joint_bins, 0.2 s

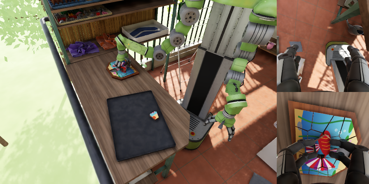R joints 52 17 11 86 116 153 71, 361 -554 40, 0 1 -100, 99 -13 0, 34, tips 19 -26 130, 18 24 130, -18 24 131, -18 -23 131. L joints 17 -26 53 86 61 -148 134, 396 290 39, 0 0 -100, 0 -100 0, 126, tips 18 74 147, 18 -74 147, -18 -74 147, -18 74 147. Torso joints 684. Base. Camera 1077 291 872, -51 -48 -72, -68 73 -1

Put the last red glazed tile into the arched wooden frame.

136 137 119 123 136 118 157 39 128 128 128 128 128 128 128 128 128 128 128 128 128 128 128 128 128 128 128 255 128 128 128 128 128 128 128 128 128 128 128 128 128 128 128 128
